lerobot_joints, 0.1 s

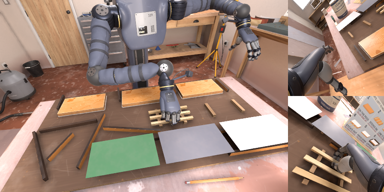R joints 51 22 -65 96 19 -90 73, 578 -77 34, 0 0 -100, 97 -23 0, 8, tips 15 36 124, 24 59 125, 7 59 125, -10 40 65, -21 39 59. L joints 80 104 -86 122 83 -48 11, 412 440 164, 0 0 -100, -98 17 0, 96, tips 15 29 113, 21 -122 114, 4 -123 115, -13 -124 111, -28 -117 92. Torso joints 634. Base. Camera 899 -302 482, -74 24 -63, 36 93 -6
{"right_j1.pos": 50.5, "right_j2.pos": 22.2, "right_j3.pos": -64.9, "right_j4.pos": 96.3, "right_j5.pos": 18.5, "right_j6.pos": -89.7, "right_j7.pos": 72.5, "right_grip.pos": 8, "right_thumb_x.pos": 15.2, "right_thumb_y.pos": 35.8, "right_thumb_z.pos": 124.3, "right_index_x.pos": 24.0, "right_index_y.pos": 58.8, "right_index_z.pos": 125.3, "right_middle_x.pos": 6.6, "right_middle_y.pos": 59.1, "right_middle_z.pos": 124.9, "right_ring_x.pos": -9.6, "right_ring_y.pos": 40.1, "right_ring_z.pos": 65.1, "right_little_x.pos": -21.3, "right_little_y.pos": 39.1, "right_little_z.pos": 59.0, "left_j1.pos": 80.4, "left_j2.pos": 103.7, "left_j3.pos": -85.8, "left_j4.pos": 121.8, "left_j5.pos": 82.6, "left_j6.pos": -47.9, "left_j7.pos": 11.0, "left_grip.pos": 100, "left_thumb_x.pos": 15.1, "left_thumb_y.pos": 28.9, "left_thumb_z.pos": 113.2, "left_index_x.pos": 21.4, "left_index_y.pos": -122.1, "left_index_z.pos": 113.8, "left_middle_x.pos": 4.3, "left_middle_y.pos": -122.5, "left_middle_z.pos": 115.0, "left_ring_x.pos": -12.7, "left_ring_y.pos": -123.6, "left_ring_z.pos": 110.6, "left_little_x.pos": -28.2, "left_little_y.pos": -116.9, "left_little_z.pos": 92.4, "t1.pos": 634.3, "forward.pos": 0.0, "left.pos": 0.0, "turn_left.pos": 0.0}

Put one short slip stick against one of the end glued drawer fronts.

{"right_j1.pos": 51.1, "right_j2.pos": 22.3, "right_j3.pos": -64.9, "right_j4.pos": 96.6, "right_j5.pos": 19.1, "right_j6.pos": -90.1, "right_j7.pos": 72.5, "right_grip.pos": 0, "right_thumb_x.pos": 17.2, "right_thumb_y.pos": 54.8, "right_thumb_z.pos": 117.3, "right_index_x.pos": 22.0, "right_index_y.pos": 49.9, "right_index_z.pos": 122.3, "right_middle_x.pos": 5.5, "right_middle_y.pos": 50.7, "right_middle_z.pos": 121.1, "right_ring_x.pos": -9.6, "right_ring_y.pos": 40.0, "right_ring_z.pos": 62.2, "right_little_x.pos": -20.3, "right_little_y.pos": 39.1, "right_little_z.pos": 56.0, "left_j1.pos": 80.4, "left_j2.pos": 103.7, "left_j3.pos": -85.8, "left_j4.pos": 121.8, "left_j5.pos": 82.6, "left_j6.pos": -47.8, "left_j7.pos": 11.0, "left_grip.pos": 100, "left_thumb_x.pos": 14.9, "left_thumb_y.pos": 29.1, "left_thumb_z.pos": 112.5, "left_index_x.pos": 21.4, "left_index_y.pos": -122.6, "left_index_z.pos": 113.3, "left_middle_x.pos": 4.3, "left_middle_y.pos": -122.5, "left_middle_z.pos": 115.0, "left_ring_x.pos": -12.7, "left_ring_y.pos": -123.0, "left_ring_z.pos": 111.4, "left_little_x.pos": -28.9, "left_little_y.pos": -118.9, "left_little_z.pos": 90.4, "t1.pos": 634.5, "forward.pos": 0.0, "left.pos": 0.0, "turn_left.pos": 0.0}
